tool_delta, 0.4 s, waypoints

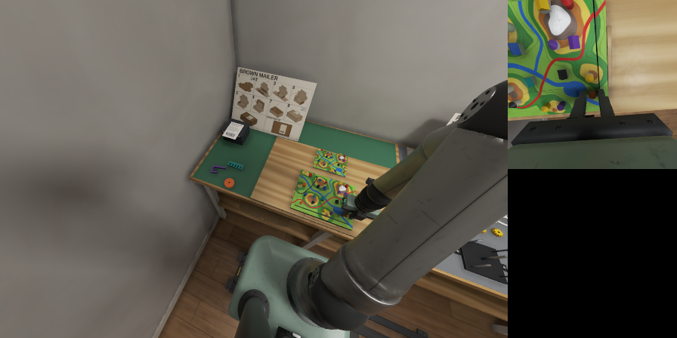R 384 684 220, 0 100 0, 93 0 -38, 22. Base. Camera 724, 0 84 55, 100 0 0

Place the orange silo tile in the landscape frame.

R500500490 B500500500
